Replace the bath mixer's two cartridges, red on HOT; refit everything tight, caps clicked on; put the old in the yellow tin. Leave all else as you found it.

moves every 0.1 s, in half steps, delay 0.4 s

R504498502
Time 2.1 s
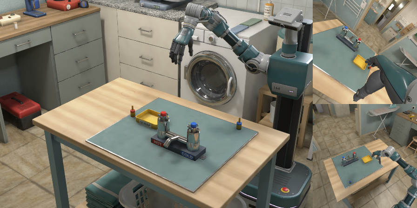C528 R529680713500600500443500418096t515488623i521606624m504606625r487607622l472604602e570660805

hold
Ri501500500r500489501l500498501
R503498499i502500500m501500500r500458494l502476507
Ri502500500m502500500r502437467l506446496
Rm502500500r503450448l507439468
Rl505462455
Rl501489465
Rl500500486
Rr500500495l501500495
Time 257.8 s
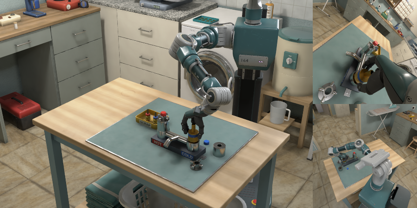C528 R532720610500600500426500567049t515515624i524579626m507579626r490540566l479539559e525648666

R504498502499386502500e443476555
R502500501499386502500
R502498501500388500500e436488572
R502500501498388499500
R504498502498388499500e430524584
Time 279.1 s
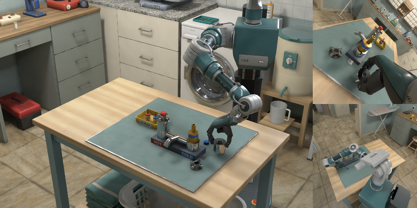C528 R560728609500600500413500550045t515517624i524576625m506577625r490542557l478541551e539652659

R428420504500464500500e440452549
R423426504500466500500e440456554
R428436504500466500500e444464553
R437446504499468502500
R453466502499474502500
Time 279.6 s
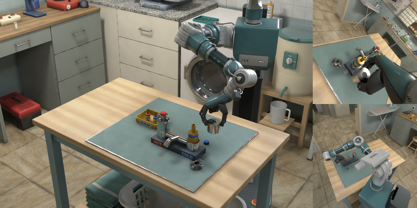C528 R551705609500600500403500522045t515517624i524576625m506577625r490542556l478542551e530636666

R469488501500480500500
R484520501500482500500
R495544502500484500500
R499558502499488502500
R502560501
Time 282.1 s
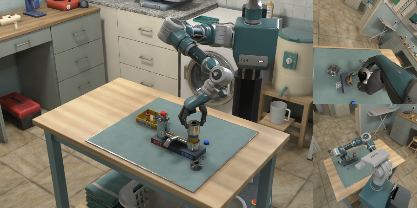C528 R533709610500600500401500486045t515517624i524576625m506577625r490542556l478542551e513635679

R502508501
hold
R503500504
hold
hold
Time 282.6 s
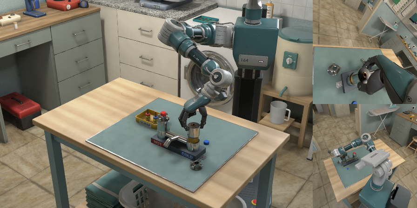C528 R533712610500600500401500486045t515517624i524576625m506577625r490542556l478542551e513636678

hold
R502506501
R502514501
R502522501
R504524502
R504522502
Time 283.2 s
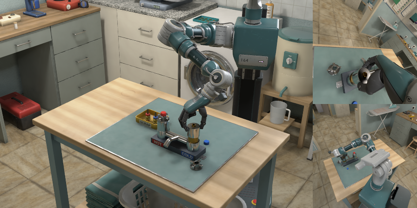C528 R533713610500600500401500486045t515517624i524576625m506577625r490542556l478542551e513637678

R502516501
R502508501
hold
hold
hold
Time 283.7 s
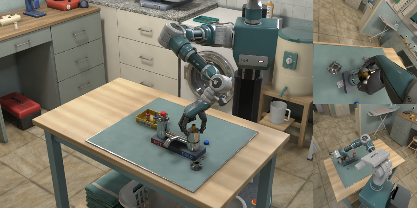C528 R533718610500600500401500486045t515517624i524576625m506577625r490542556l478542551e513639677

hold
Rt501507499i499497500m500497499
Rt500499500i500499500m500499500
R503496504i500501500m500501500
R503492504t500499500i500502500m500502500
R502482501t500499500i500503500m500503500e500488504
R502470501t500501500i500501500m500501500e503482504
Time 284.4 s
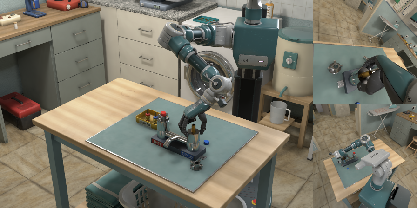C528 R533719610500600500401500486046t516516624i524577625m506577625r490542556l478542551e513640677

R502452501t500501500i500499500m500499500e500476509
R504444497i500499500m500499500r500500502l500499502e499476511
R506460483r501497503l500499503e511488496
R506490463r500499506l501497504e524504478
R510528441r500499504l501499505e537528458
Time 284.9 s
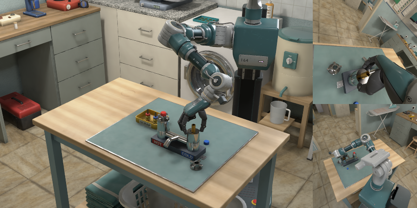C528 R533715610500600500401500486050t515515624i524579625m506579625r490542556l478542551e514638678

R511554424r500500503e549546446
R512568417500500500500r500500502l500500503e558560441
R510570421r500500502e560566446
R507570442r500500502l500500502e549562461
R504568467r500500502e535556472
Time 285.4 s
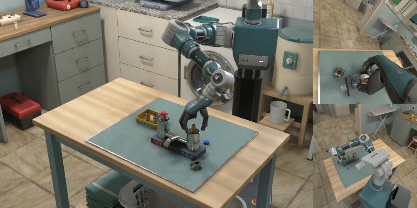C528 R534713599500600500401500486048t515515624i524578625m506578625r490540562l479539557e520639672

R503556488e520540485
R503540499r500500501
R502520501
hold
hold
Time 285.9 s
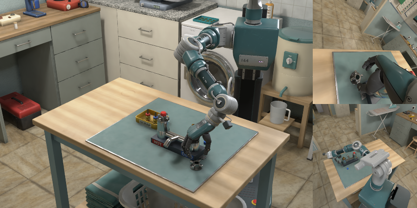C528 R535730586500600501401500486048t515515624i524578625m506578625r490540565l478539559e531652662

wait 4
R500504504
R497512505
R495522506
R495526506t500502500i500497500m500497500
R497524505t500504500i500498500m500498500
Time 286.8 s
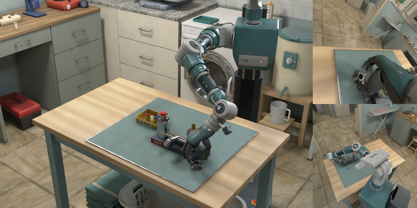C528 R535733586500600500401500486048t515515624i524578625m506578625r490540566l478539559e531654662

R501518503t500502500i500498500m500498500
R502508501t500503500i500498500m500498500
Rt499500500i500499500m500499500
hold
Rt500504500i500495500m500495500
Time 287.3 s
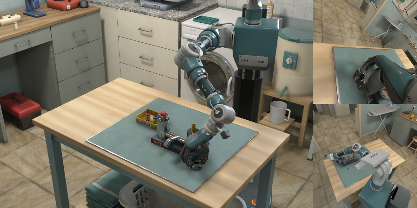C528 R534739587500600500401500486043t516518624i524576625m506576625r490540566l478539559e531657662

hold
Rt500504500i500495500m500495500
Rt500504500i500495500m500495500
Rt500504500i500495500m500495500
Rt500501500i500495500m500494500
Rt500503499i500499499m500499499
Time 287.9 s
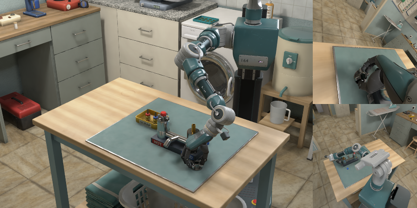C528 R534739587500600500401500486033t515522624i524570625m506570625r490540566l478539559e531658662

Rt500508498i499498499m500498498r500500498l501500499
Rt501512497i499497499m500497498r500500497l501500497
Rt501510498i499496499
Ri500495499m499495499r500500497l501500497
Rr500500497
Rl500500498
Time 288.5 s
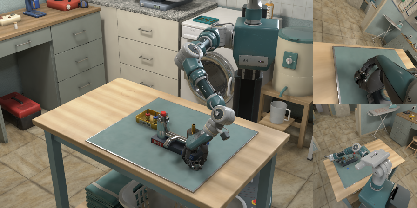C528 R534739587500600500401500486028t515524624i523567625m507567625r490540564l479539558e531658662

Rr500500497l500500498
hold
R502496501t500511498i500494499m500495498r500501497l500501498
R504486502t500516496i499492498m500493497l500501498
R504470502
R503444504t501517496i499491498m499492497r500501499l500501499e496468503
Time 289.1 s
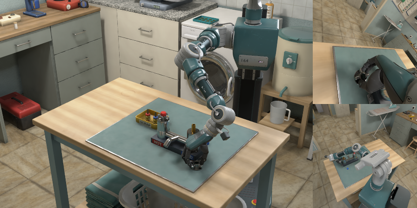C528 R534739587500600500401500486027t516525624i523567625m506567625r490540559l479539554e531658662

R500418504l500501499e491452509
R501400512e486440516
R501394521r499501499
R498396541
R497404558
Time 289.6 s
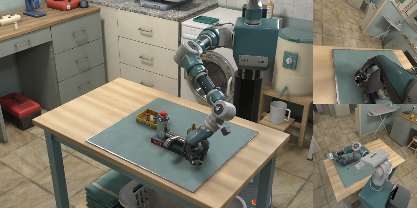C528 R534732587500600500401500486026t515525624i523566625m506566625r490541557l478541552e530654663

R496410571e454440551
R497414573e458444553
R497424567e464454549
R498444556e470470541
R500482538e480490524
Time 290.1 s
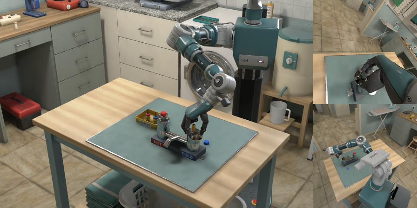C528 R533705597500600499401500486026t515525624i523566625m506566625r490542556l478541551e520636673

R501514522e489502510
R502532510
R502530505
R503520504
hold
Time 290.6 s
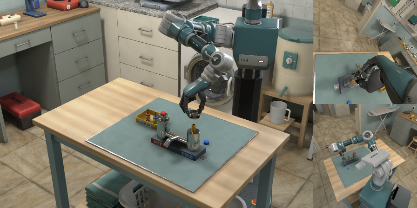C528 R532696609500600500401500486026t515525624i523566625m506566625r490542556l478541551e514629682

hold
hold
hold
hold
hold
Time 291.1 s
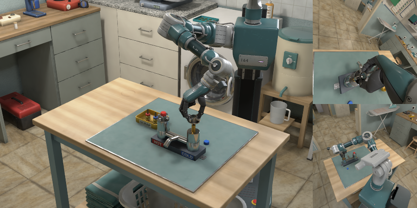C528 R532700610500600500401500486026t515525624i523566625m506566625r490542556l478541551e513631681

hold
hold
R504498500
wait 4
R503502504
R503506504
R503510504
R501510503
R501510503
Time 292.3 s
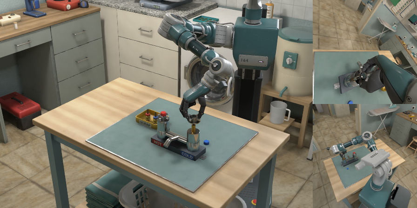C528 R532700610500600500401500486026t515525624i523566625m506566625r490542556l478541551e513631681

R502508501
R504510502
R504510502
R504510502
R502508501
